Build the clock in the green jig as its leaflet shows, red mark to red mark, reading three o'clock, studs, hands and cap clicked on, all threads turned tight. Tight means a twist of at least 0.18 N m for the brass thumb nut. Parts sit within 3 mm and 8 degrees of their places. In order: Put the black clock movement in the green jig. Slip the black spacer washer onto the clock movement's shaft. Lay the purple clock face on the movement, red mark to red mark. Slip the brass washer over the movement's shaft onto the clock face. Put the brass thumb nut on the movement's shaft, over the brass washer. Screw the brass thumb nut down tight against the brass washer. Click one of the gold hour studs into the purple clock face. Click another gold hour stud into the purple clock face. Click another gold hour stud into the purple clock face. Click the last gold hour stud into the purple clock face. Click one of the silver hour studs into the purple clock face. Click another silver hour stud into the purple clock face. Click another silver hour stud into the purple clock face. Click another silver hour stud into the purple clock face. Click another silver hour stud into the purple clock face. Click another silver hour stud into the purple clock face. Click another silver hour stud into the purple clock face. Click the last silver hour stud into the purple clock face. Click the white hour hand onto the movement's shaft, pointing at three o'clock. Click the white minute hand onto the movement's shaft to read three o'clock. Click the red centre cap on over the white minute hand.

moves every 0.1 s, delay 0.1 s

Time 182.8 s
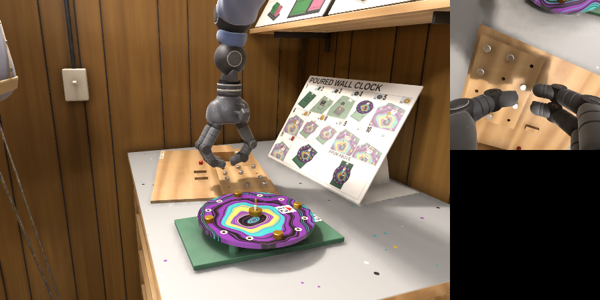C516 R504571468497600499411497454019t500478659i515521660m485519660e528440370

R494517528500497499500
R496515514e499511517
R498512505501499500500e499507505
R499509501e500508499
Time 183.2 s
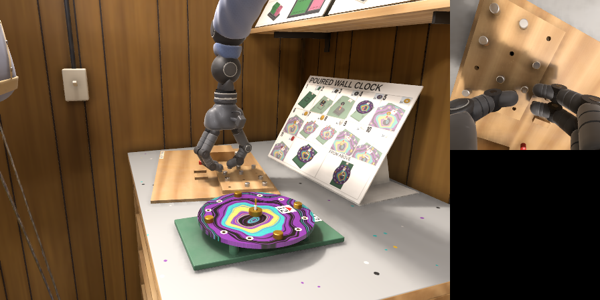C516 R502578479497600498413497451019t500478659i515521660m485519660e526445385

R499506500
hold
hold
hold
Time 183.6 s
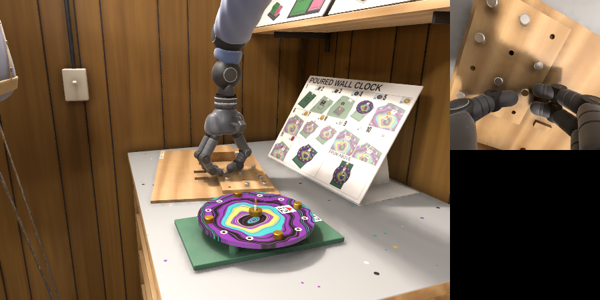C516 R502581479497600499413497450019t500478659i515521660m485519660e526447385

hold
Rt500506500i500495500m500496501
hold
Ri500495500m500495500
Rt500504500i500495500m500495500
Ri500495500m500495500
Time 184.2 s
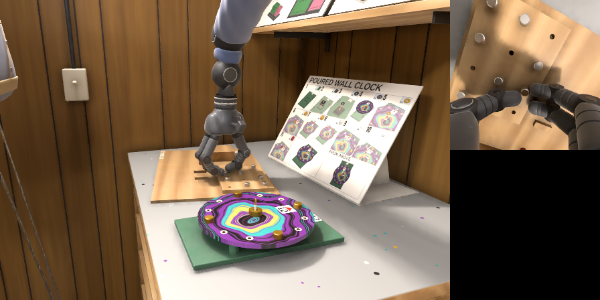C516 R502581479497600499413497450010t500484659i515516660m485516660e526447385

Rt500503500i500495500m500495500
Rt500499500i500499500m500495500
Rt500500499i500499499m500499499
Rt500502498i500497498m500499499
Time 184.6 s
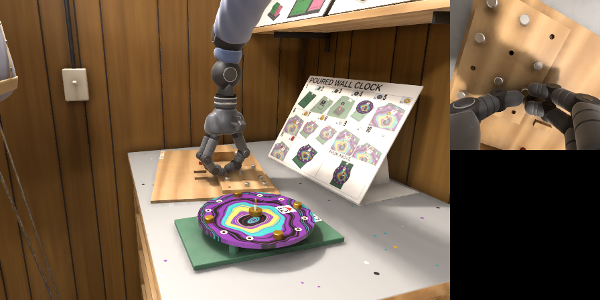C516 R502581479497600499413497450004t500485659i515513661m485510660e526447385

Rt500504497m500499498
R499496501m500499499
R499490501t500504498i500496498
R501483496m500499500
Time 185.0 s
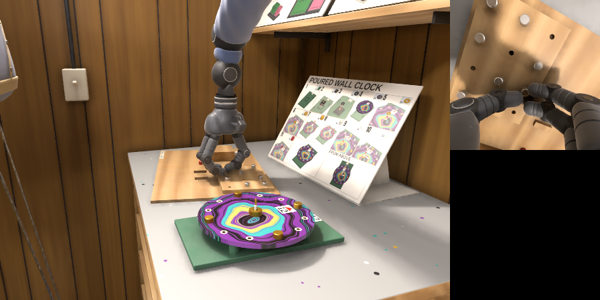C516 R502580479497600499413497450003t500485658i515513660m485509659e526447385

R505479487
R512477474
R520478460e503482457
R524482449e502483446
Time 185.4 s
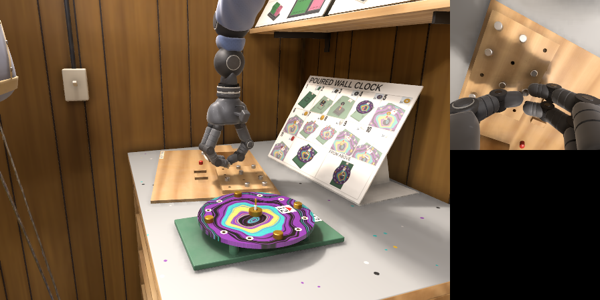C516 R506572473498600499413497450002t500486658i515514660m485508659e527441377

R527486445e500485441
R527490443
R527492443
R528493443
